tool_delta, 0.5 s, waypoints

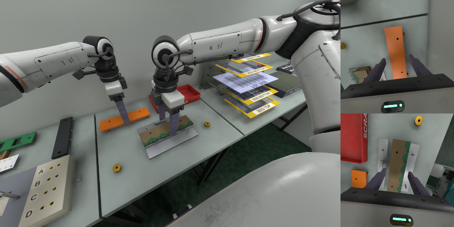R -11 340 293, 0 100 0, 48 0 -87, 80. L -208 351 369, 0 100 -1, -47 1 88, 84. Base. Camera 403, 0 69 72, 100 0 0

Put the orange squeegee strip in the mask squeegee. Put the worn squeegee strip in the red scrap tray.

R500500519500500500500 L500501520500500501500
